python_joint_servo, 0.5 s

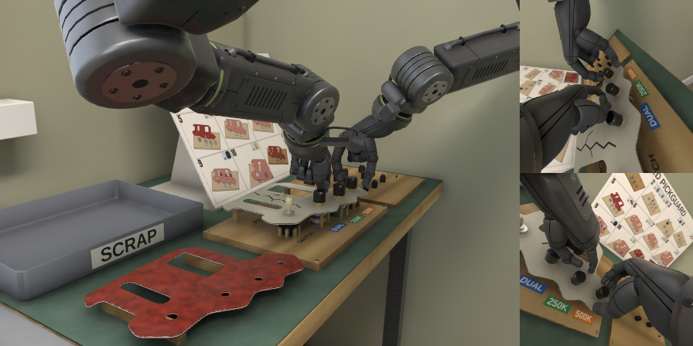R joints 55 47 -92 115 19 -63 75, 457 -125 54, 0 -1 -100, 98 19 0, 33, tips 12 17 105, 20 62 105, 5 62 105, -8 34 56, -18 33 50. L joints 55 26 -92 98 30 -46 30, 459 -29 34, 13 5 -99, -55 84 -3, 0, tips 28 -66 79, 23 -97 100, 5 -33 54, -8 -32 50, -19 -32 46. Torso joints 850. Base. Camera -68 461 273, 78 -57 -26, -59 -81 1
right.servo_j([0.962, 0.821, -1.605, 2.011, 0.331, -1.092, 1.318])
right.gripper.move(0.033)
right.move_thumb(0.012, 0.017, 0.105)
right.move_index(0.020, 0.062, 0.105)
right.move_middle(0.005, 0.062, 0.105)
right.move_ring(-0.008, 0.034, 0.056)
right.move_little(-0.018, 0.033, 0.050)
left.servo_j([0.957, 0.450, -1.601, 1.718, 0.523, -0.810, 0.521])
left.gripper.move(0.000)
left.move_thumb(0.028, -0.066, 0.079)
left.move_index(0.023, -0.097, 0.100)
left.move_middle(0.005, -0.033, 0.054)
left.move_ring(-0.008, -0.032, 0.050)
left.move_little(-0.019, -0.032, 0.046)
torso.move(0.850)
base.move(0.000, 0.000, 0.000)

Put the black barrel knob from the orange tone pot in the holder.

right.servo_j([0.965, 0.818, -1.604, 2.003, 0.340, -1.088, 1.312])
right.move_thumb(0.012, 0.016, 0.105)
right.move_index(0.020, 0.063, 0.105)
right.move_ring(-0.009, 0.034, 0.055)
left.servo_j([0.948, 0.431, -1.614, 1.673, 0.530, -0.805, 0.508])
left.move_thumb(0.028, -0.065, 0.080)
left.move_index(0.026, -0.091, 0.103)
left.move_ring(-0.008, -0.032, 0.049)
left.move_little(-0.018, -0.032, 0.046)
torso.move(0.849)
